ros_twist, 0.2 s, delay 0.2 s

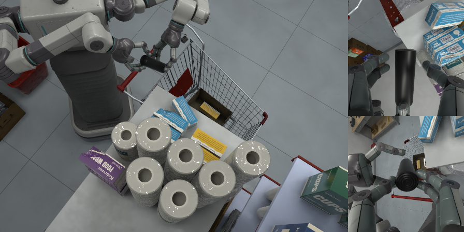R 378 301 1470, 6 69 -72, 56 -62 -55, 34, tips 0 -26 145, 12 26 146, -12 25 146. L 376 369 1418, 55 -45 -70, 83 36 42, 63, tips 0 41 145, 12 -39 146, -12 -40 147. Camera 1011 217 2592, -32 13 -94, 20 98 6

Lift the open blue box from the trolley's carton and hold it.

right_twist: {linear: {x: -0.003, y: 0.001, z: 0.000}, angular: {x: 0.00, y: 0.00, z: 0.00}}
right_gripper: {position: 0.019}
right_thumb: {thumb_x: 0.000, thumb_y: 0.000, thumb_z: 0.000}
right_index: {index_x: 0.000, index_y: 0.000, index_z: 0.000}
right_middle: {middle_x: 0.000, middle_y: 0.000, middle_z: 0.000}
left_twist: {linear: {x: 0.011, y: 0.128, z: -0.194}, angular: {x: 0.20, y: 0.02, z: -0.14}}
left_gripper: {position: 0.063}
left_thumb: {thumb_x: 0.000, thumb_y: 0.000, thumb_z: 0.000}
left_index: {index_x: 0.000, index_y: 0.000, index_z: 0.000}
left_middle: {middle_x: 0.000, middle_y: 0.000, middle_z: 0.000}
